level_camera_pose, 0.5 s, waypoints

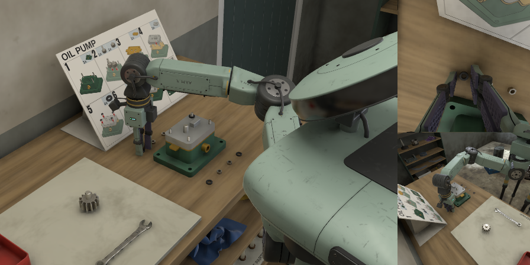R -156 830 1115, 0 100 0, 29 0 96, 25. Base. Camera 848, 1 57 82, 100 -1 0
R461707529500600500529500596025 B500500500

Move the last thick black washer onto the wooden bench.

R461696529500600500529500596026
